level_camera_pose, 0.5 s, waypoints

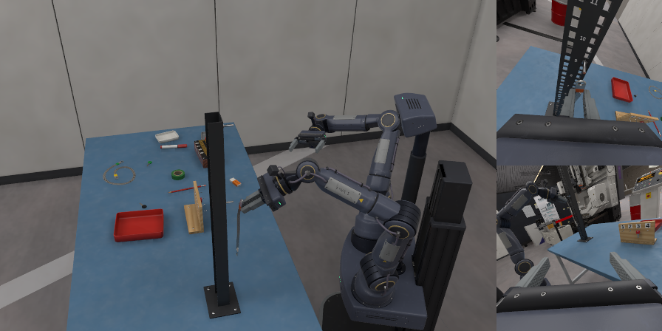R 232 1083 1779, -45 7 -89, -86 22 46, 110. L -16 926 1186, -85 52 -11, -24 -20 95, 14. Base. Camera 1301, 0 55 84, 100 0 0
R558771695455507411414522546110 L496732546415552489476480595014 B500500500

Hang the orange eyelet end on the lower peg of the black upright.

L491732547415552489476480595000
